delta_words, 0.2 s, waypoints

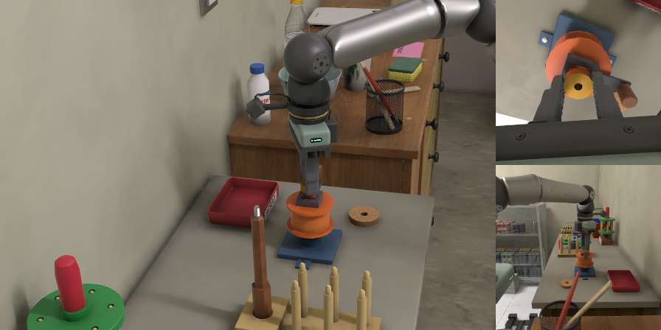R 71 625 1094, 0 100 0, -13 0 99, 30. Camera 1518, -3 47 88, 100 5 0

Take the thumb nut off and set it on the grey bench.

R ccw 15 close 30
